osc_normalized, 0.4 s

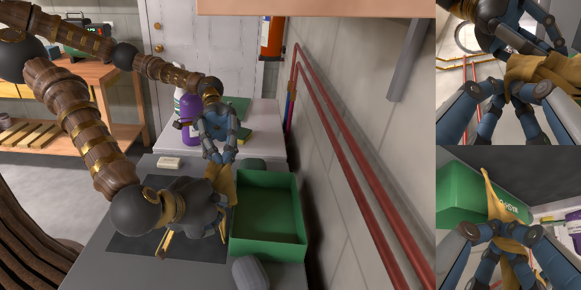R 871 36 119, 26 76 -60, -44 65 62, 9, tips 0 -24 185, 7 -12 178, -8 4 174, -13 -6 182. L 880 83 227, 36 -89 -28, -66 -3 -75, 2, tips 0 12 180, 15 -2 181, 4 -10 181, -11 5 181. Base. Camera 1006 -458 610, -21 82 -52, 97 25 0

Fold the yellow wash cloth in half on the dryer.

[-0.001, 0.005, 0.023, 0.000, 0.000, 0.000, 0.99, 0.000, 0.000, 0.000, 0.000, 0.000, 0.000, 0.000, 0.000, 0.000, 0.006, 0.004, -0.005, -0.032, -0.011, 0.061, 0.000, 0.000, 0.000, 1.00, 0.000, 0.000, 0.000, 0.000, 0.000, 0.000, 0.000, 0.000, 0.000, 0.000, 0.000, 0.000, 0.000, 0.000, 0.000]
